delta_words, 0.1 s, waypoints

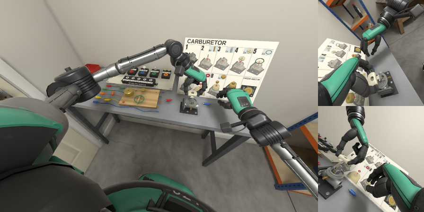R 267 361 335, -3 75 66, -5 -66 75, 8, tips 15 35 124, 21 58 125, 4 58 125, -12 59 122, -28 61 110. L 149 347 367, 2 100 0, -100 2 5, 37, tips 15 -18 124, 24 -69 125, 6 -70 125, -10 -43 56, -22 -42 51. Base. Head 21 45. Camera 467, -3 77 64, 100 3 0

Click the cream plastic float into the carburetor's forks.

R left 1 up 1 tipright 1 open 1t500499500i500500500m500500499r500500500l500500500 L right 3 down 11 near 1 cw 1 close 14t500493499i499505499m500503499r500500501l501500501 B500500500 E498497
